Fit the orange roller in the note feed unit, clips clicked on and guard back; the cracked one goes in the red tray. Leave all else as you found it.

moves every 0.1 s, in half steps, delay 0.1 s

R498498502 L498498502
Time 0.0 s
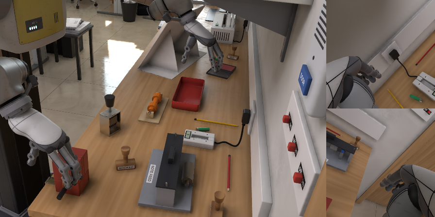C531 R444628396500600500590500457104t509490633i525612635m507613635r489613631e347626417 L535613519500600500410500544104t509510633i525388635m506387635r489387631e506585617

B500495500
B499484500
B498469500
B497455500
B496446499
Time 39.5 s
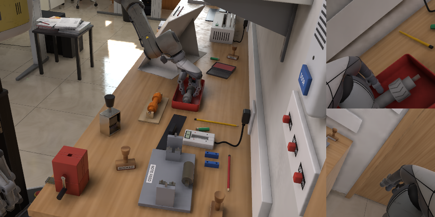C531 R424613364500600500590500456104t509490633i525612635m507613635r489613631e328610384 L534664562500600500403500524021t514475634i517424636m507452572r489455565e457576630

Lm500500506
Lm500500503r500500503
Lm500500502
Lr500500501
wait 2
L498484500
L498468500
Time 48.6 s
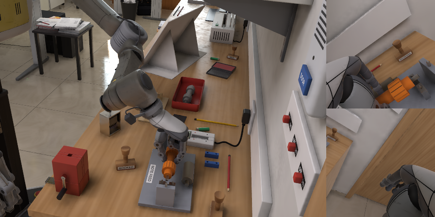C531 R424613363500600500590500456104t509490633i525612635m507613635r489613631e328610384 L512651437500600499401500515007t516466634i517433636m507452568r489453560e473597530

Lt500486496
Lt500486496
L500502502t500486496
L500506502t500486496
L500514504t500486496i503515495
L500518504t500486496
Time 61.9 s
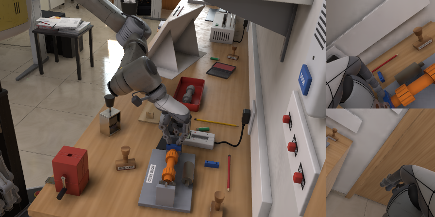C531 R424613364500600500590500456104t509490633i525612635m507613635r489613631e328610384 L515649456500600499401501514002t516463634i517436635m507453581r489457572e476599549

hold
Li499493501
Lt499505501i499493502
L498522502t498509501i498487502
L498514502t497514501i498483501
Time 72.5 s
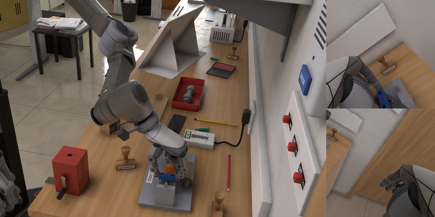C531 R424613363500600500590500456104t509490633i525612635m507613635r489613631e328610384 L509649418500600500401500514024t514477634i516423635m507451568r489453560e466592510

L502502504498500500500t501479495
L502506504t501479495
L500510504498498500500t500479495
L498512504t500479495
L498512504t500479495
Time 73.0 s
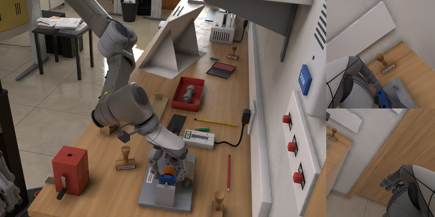C531 R424613363500600500590500456104t509490633i525612635m507613635r489613631e328610384 L510652418500600499401500513024t514477634i516423635m507451568r489453560e465593511

Lt500479495
Lt500479495
L500502502t500480495
Lt500480495
Lt500480495
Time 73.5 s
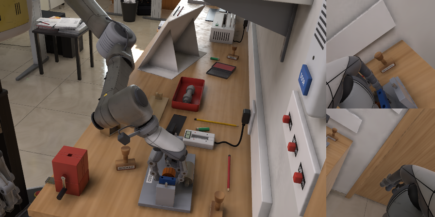C531 R424613363500600500590500456104t509490633i525612635m507613635r489613631e328610384 L510653418500600499401500513025t514478634i516423635m507451568r489453560e465593510

Lt500484497i502515497
Lt500495499i501505499
Lt500501500i500499500
hold
Li500499500
Lt500501500
Lt500502500i500497500
Lt499504500i500497500
Lt500502500i500497500m500500501
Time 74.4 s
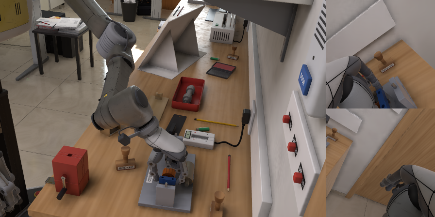C531 R424613363500600500590500456104t509490633i525612635m507613635r489613631e328610384 L510653418500600499401500513028t514480634i516420635m507451568r489453560e465593510

Lm500501505r500502505
L498496504t500499500m500501506r500503507
L498488504m500500506r500503507
L498478506502502500500m500500506r500501506
L500472506m500501505
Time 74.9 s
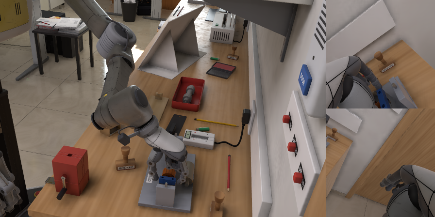C531 R424613363500600500590500456104t509490633i525612635m507613635r489613631e328610384 L510652418500600499401500513031t513482634i516417635m507452574r489456567e465593511

L500474506m500501504
L500484504r500500501
hold
L498498504
Lt500499500i500501500m500500501
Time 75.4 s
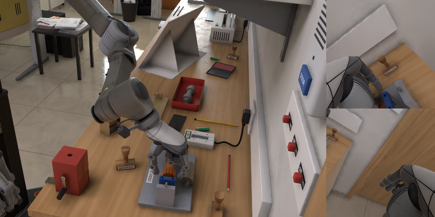C531 R424613363500600500590500456104t509490633i525612635m507613635r489613631e328610384 L510648419500600500401500514030t513482634i516417635m507453580r489457571e466592511

Lt501495500i500505500
Lt501492500i500508500
Lt502490500i500510500
Lt501490500i500511500
Lt501491500i500505500
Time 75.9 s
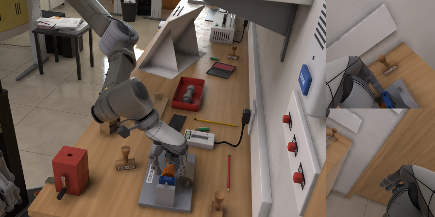C531 R424613363500600500590500456104t509490633i525612635m507613635r489613631e328610384 L509648419500600500401500514014t515471634i516428635m507453580r489457571e466592511

Lt500498500i500505500
Lt500498500
Li501504499
Lt501491498i502509497m500500498r500500498
Lt500499500i500500501m499500500r500500501
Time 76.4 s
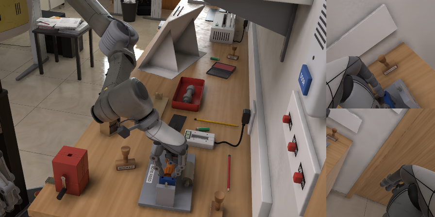C531 R424613363500600500590500456104t509490633i525612635m507613635r489613631e328610384 L509648419500600500401500514005t516465634i517436634m507453580r489457571e466592511

L500502504t500497499i500502500m500500499r500499500
L500508504t500491497i501508497m500500497r500499498
L500514502t500502501i500498500m500500501r500500501
L498514502i499494502r500501501
L498520504t499507502i499492502m500500502
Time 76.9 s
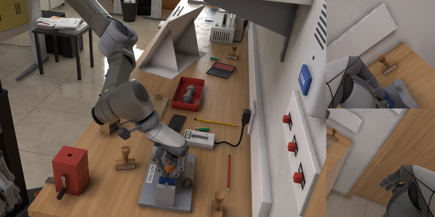C531 R424613364500600500590500456104t509490633i525612635m507613635r489613631e328610384 L510649419500600500401500514000t517459632i518439634m507453580r489457571e466592511

L498526504t498508502i498491502
Lt498510503
Lt498511503i498490503
Lt498512503i498489503
Lt498514503i498488503
Lt497517503i498485503
L498514502t496522503i497480503
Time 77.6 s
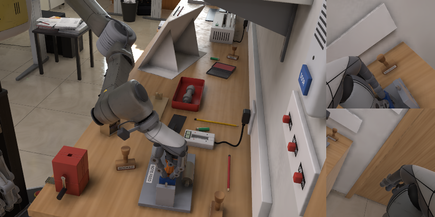C531 R424613364500600500590500456104t509490633i525612635m507613635r489613631e329610384 L510649419501600500401501514000t517459632i517438634m507453580r489457571e465592510

L498506502t495526503i497476503e500496496
L498498500t495527502i497475502e502492496
L496490500t496523503i497478503
Lt495527502i497474502
L496492504t499504499i500495499
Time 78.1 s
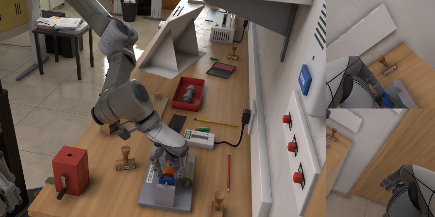C531 R425613363500600500590500456104t509490633i525612635m507613635r489613631e328610384 L510649418500600500401500514028t513480635i515419637m507453580r489457571e466591510

Lt501496499i502504499
L500498506t501495499i502504499
L500508504
L500516502
L498520502
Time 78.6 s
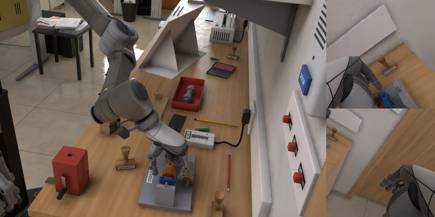C531 R424613363500600500590500456104t509490633i525612635m507613635r489613631e328610384 L509649418500600500401500514032t513483634i516416635m507453580r489457571e466592510

L498518504
L498510504
hold
hold
Lt500501500i500501500
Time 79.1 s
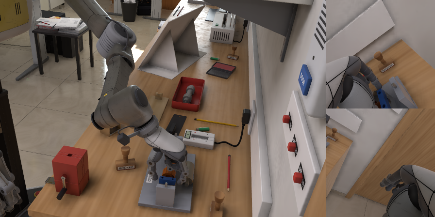C531 R424613363500600500590500456104t509490633i525612635m507613635r489613631e328610384 L509653418500600500401500514033t513483634i516415635m507453580r489457571e465593510

Lt500498500i500505500
Lt501494500
Lt501491500i500505500
Lt501496500i500504500
Lt500501500i500500501
Lt500497499i500504499
Lt500492498i501509498m500500497r500500497
Lt500489498i501511498
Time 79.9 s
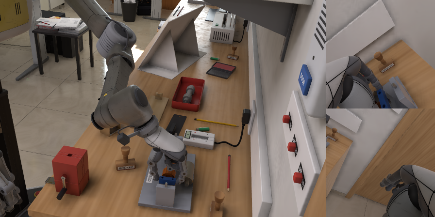C531 R424613363500600500590500456104t509490633i525612635m507613635r489613631e328610384 L509653418500600500401500514025t514478634i516421635m507453580r489457571e465593510

L498494504t500490498m500500496r500500497
L498490504t500489498i501511498m500500497r500500497
Lt500489498m500500497r500500497
Lt500489498m500500497r500500497
Lt500489498m500500497r500499497
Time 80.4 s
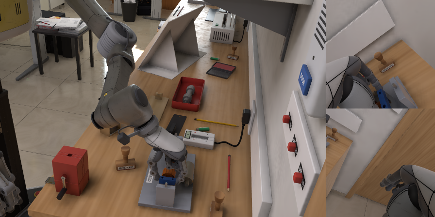C531 R424613363500600500590500456104t509490633i525612635m507613635r489613631e328610384 L509652418500600500401500514024t514477634i516422635m507453574r489457565e465593510

Lt500489498m500500497r500499497
Lt500492499i501509499r500500498
Lt500497500i500503500m500500501r500501501
Lt500501500i500499500m500500502r500501502
hold
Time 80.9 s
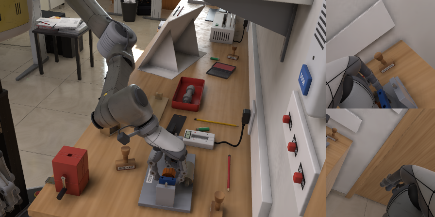C531 R424613363500600500590500456104t509490633i525612635m507613635r489613631e328610384 L509652418500600500401500514025t514478634i516420636m507453572r489457564e465593510

Lt500501500i500499500
Lt500501500
Lt499503500i500497500
Lt499504500i500496500m500500502r500500502
Lm500500504r500500504
Lm500500505r500500505
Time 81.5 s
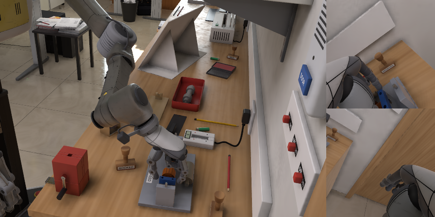C531 R424613363500600500590500456104t509490633i525612635m507613635r489613631e328610384 L509652418500600500401500514032t513482634i516416636m507453575r489457567e465593510

Lt500501500m500500504r500500504
Lt500501500m500500503
L498494502
L500484502r500500501
L500472506t500498500i500502500
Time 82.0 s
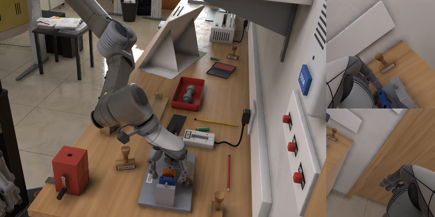C531 R424613363500600500590500456104t509490633i525612635m507613635r489613631e328610384 L509651418500600500401500514033t513483634i516415636m507453580r489457570e465593510

L499462518t501495500i500506500
L497462534t501492500i500509500
L498474560500502500500t501491500i500506500e534506559
L500486586500506500500t500497500i500506500e540514585
L500494604t500497500e535520601
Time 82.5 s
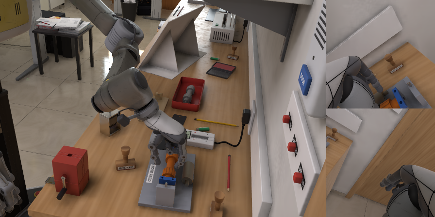C531 R424613363500600500590500456104t509490633i525612635m507613635r489613631e328610384 L509644427501600500401501515021t514475634i516423636m507453580r489457571e470592518

L500494610502506502500i500504499e528520604
L498494610502506502500t501493499i501508498m500500499r500499498e522516606
L498494610502506502500t500498500i500499500m500500501r500499500e518510608
L498494610502506502500i500498501r500500501e514504607
L498498612502506502500e508502607
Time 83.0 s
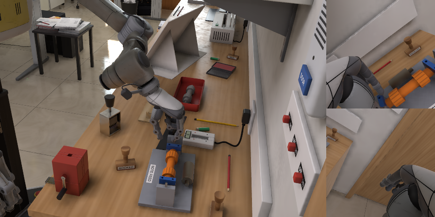C531 R424613363500600500590500456104t509490633i525612635m507613635r489613631e328610384 L509642457501600500402501521015t515471634i517427635m507453580r489456571e478597552

L500504610e500502606
L500514608500504500500e494500606
L498524608502506500500
L496532606502506502500
L498532602500506502500
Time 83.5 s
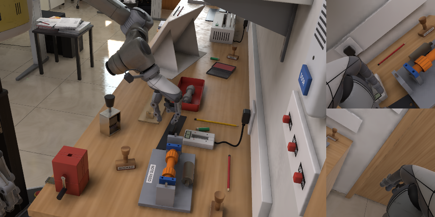C531 R424613363500600500590500456104t509490633i525612635m507613635r489613631e328610384 L508646484501600500403501526016t515472634i517426636m507453581r489457572e476598580

L499532594
L498524574500504500500e483488567
L498514548
L498506522
L499502508
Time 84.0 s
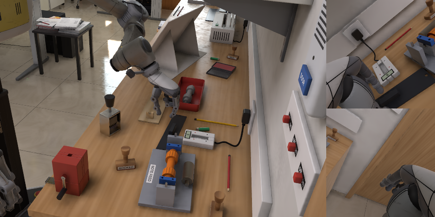C531 R424613364500600500590500456104t509490633i525612635m507613635r489613631e328611384 L508652500500600500404501528016t515472634i517426636m507453581r489457572e471596595

hold
hold
L506506500
L514516497
L527528492
